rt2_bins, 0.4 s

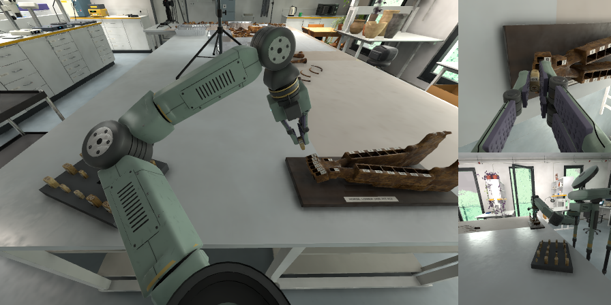R 614 -201 159, 1 -47 -88, -2 -88 47, 11. Base. Head -1 43. Camera 239 -1 451, 73 -1 -68, -1 -100 0

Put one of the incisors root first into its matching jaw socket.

0 117 120 119 124 129 131 239 128 128 128 128 128
